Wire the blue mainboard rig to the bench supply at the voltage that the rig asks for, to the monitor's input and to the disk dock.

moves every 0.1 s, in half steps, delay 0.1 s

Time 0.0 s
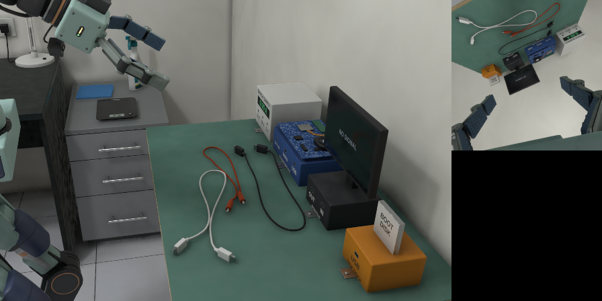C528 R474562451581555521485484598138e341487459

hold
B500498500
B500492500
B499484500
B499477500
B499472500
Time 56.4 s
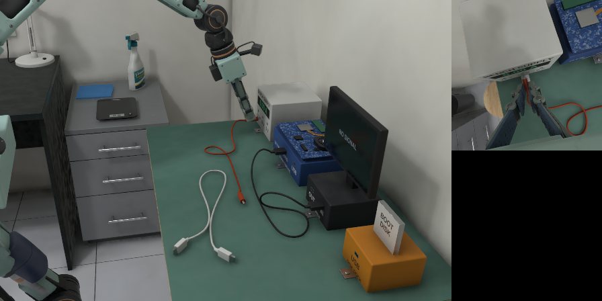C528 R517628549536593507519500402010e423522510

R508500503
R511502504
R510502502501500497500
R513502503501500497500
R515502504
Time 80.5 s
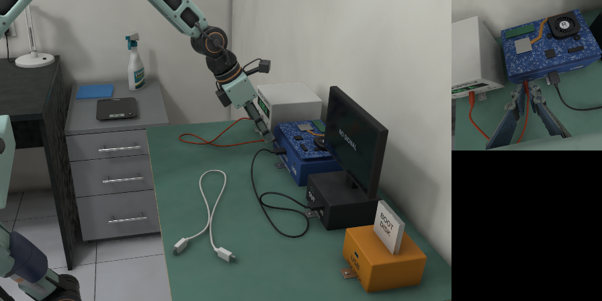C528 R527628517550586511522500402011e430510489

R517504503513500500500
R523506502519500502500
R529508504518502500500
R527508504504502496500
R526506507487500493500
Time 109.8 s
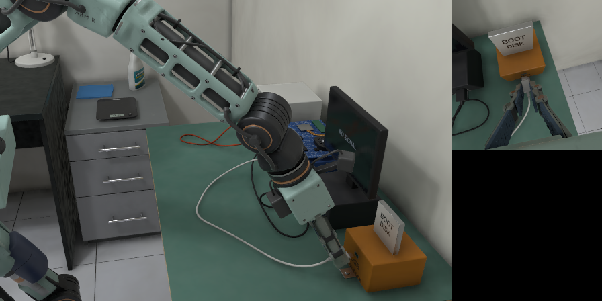C528 R548628406548588506521496402016e441523417

R510500502
R510502502
R510502502
hold
hold
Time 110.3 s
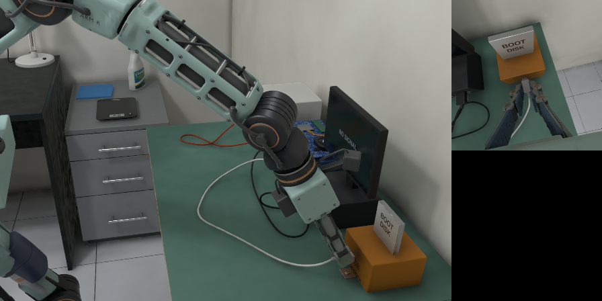C528 R550628406547588506521496402016e442524418

R513504503
R515504504
R521504505
R525506505500502496500
R530506505
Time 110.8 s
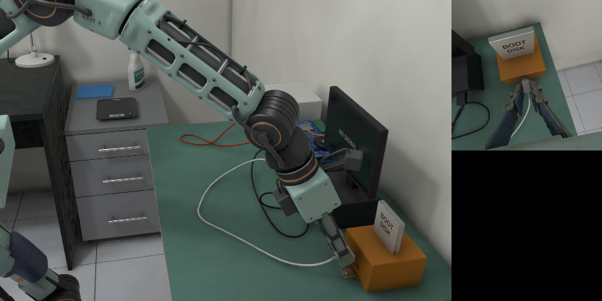C528 R550628407547588506521496402016e443525418

R530506505
R530506505
hold
hold
hold
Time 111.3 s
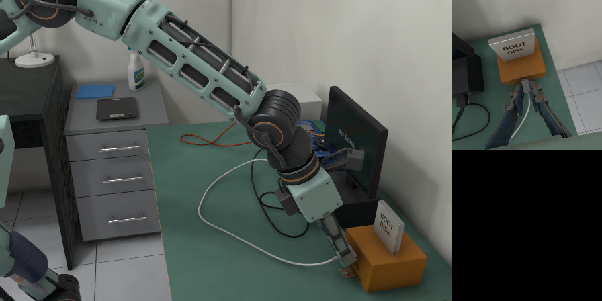C528 R551628407547588506521496402016e444525419

R524508504500498491500
R521508503501498488500
R521508505502504495500
R521504505499508503500
R521504505497502504500
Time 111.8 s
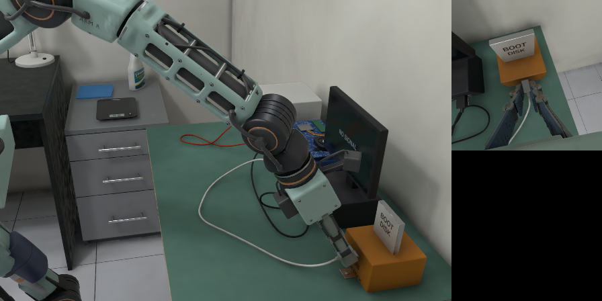C528 R552628407549587505519496402016e444525419

R520504504499496503500
hold
R520506504500500496500
R520506504499500494500
hold
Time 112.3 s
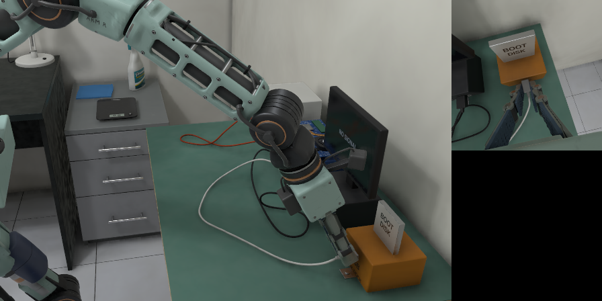C528 R552628407547588506521495402016e444525419

hold
R513506503500500496500
R507504501
R502502499
R497502499501500497500
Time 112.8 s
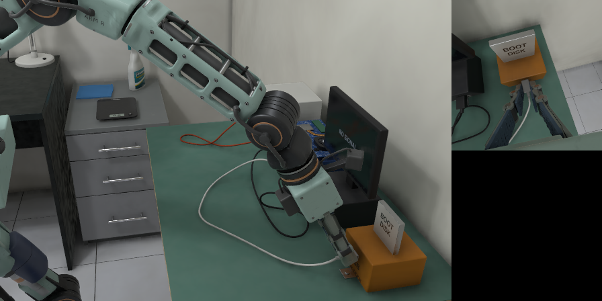C528 R552628407548587505520495402016e443524419

hold
R497500499
hold
hold
R497500499500498500513
hold
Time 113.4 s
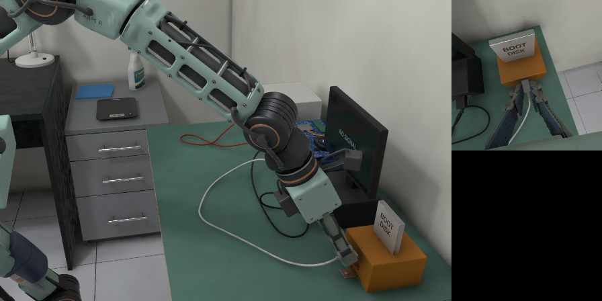C528 R551628407549587506520495402016e443524418

hold
hold
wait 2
R497498499
R495492498
R487478497
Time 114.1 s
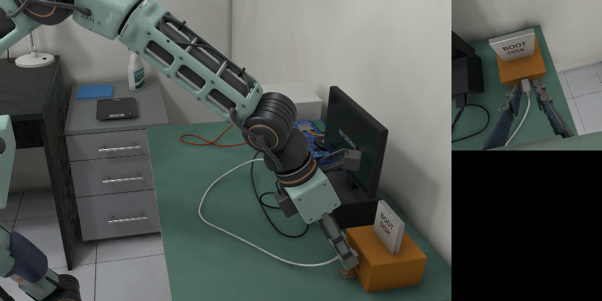C528 R551628407549587506521495402029e442523418

R479464497502500499500
R466450495
R455438491504500498500
R448430490507500496500
R442428487507500496500
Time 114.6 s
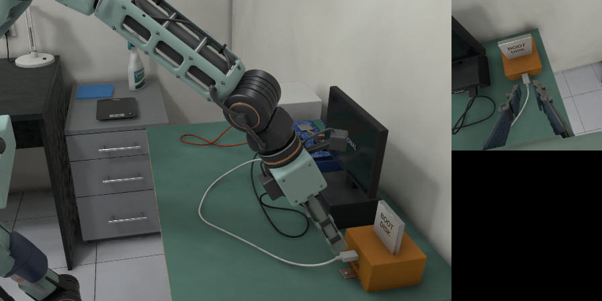C528 R544617405550586507520496402029e434514417

R450442489507500496500
R468460494505500497500
R483480497
hold
R500500500
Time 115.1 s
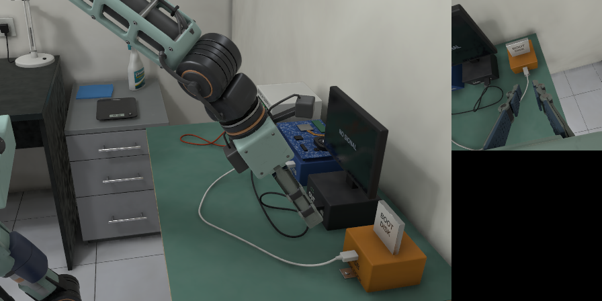C528 R532603403553584511520500402029e420504415

R501500497
hold
hold
hold
hold
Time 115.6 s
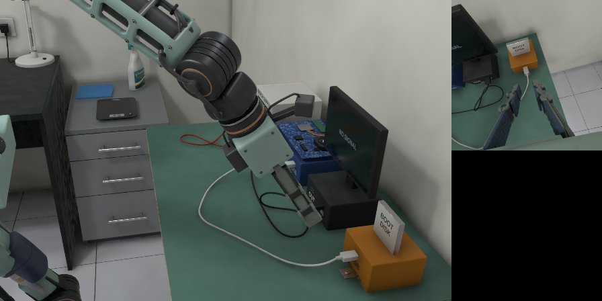C528 R532603403553584511520500402029e420504414

hold
hold
hold
hold
hold
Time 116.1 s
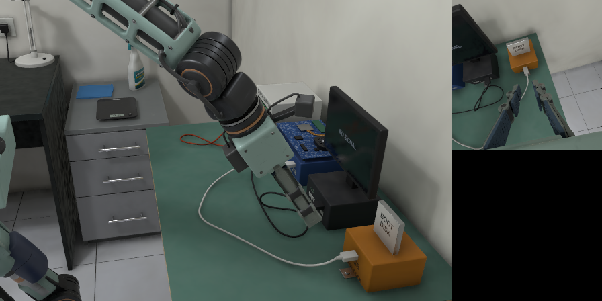C528 R532603403553584511520500402029e420504414

done
